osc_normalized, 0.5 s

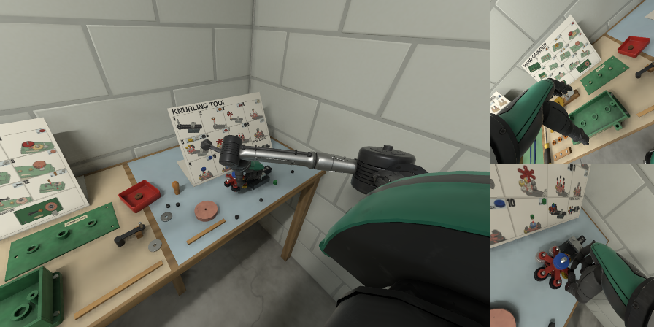R 468 -361 919, 0 0 -100, 35 -94 0, 1, tips 17 34 106, 19 57 108, 6 45 63, -10 43 56, -22 41 51. L 438 264 1102, 0 0 -100, -100 0 0, 96, tips 15 12 123, 21 -106 124, 4 -106 125, -13 -107 122, -28 -104 102. Base. Head -38 34. Camera 99 -53 1370, 61 -51 -61, -61 -79 4

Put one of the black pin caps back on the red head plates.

[0.001, 0.000, 0.047, 0.000, 0.000, 0.000, 1.00, 0.000, 0.000, 0.000, 0.000, 0.000, 0.000, 0.000, 0.000, 0.000, 0.000, 0.000, 0.000, 0.000, 0.000, 0.000, 0.000, 0.000, 0.000, 0.000, 0.000, 0.000, -1.00, 0.000, 0.000, 0.000, 0.000, 0.000, 0.000, 0.000, 0.000, 0.000, 0.000, 0.000, 0.000, 0.000, 0.000, 0.000, 0.000, 0.000, 0.000, 0.000, 0.000]
